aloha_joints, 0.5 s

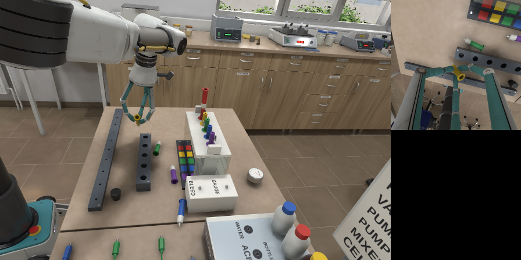R joints 73 37 -89 81 -92 78 -15, 523 -100 108, -12 13 -98, -52 -85 -5, 13, tips 0 -12 198, 12 6 199, -12 6 199. Torso joints 470. Base. Camera 409 -776 526, 37 75 -55, 92 -38 10
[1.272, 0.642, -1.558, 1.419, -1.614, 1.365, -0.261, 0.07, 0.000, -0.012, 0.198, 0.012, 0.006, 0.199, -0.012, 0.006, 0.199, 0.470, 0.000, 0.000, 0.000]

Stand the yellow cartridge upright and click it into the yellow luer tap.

[1.357, 0.418, -1.745, 1.064, -1.695, 1.759, -0.142, 0.00, 0.000, -0.011, 0.198, 0.002, 0.004, 0.196, 0.000, 0.003, 0.195, 0.470, 0.000, 0.000, 0.000]
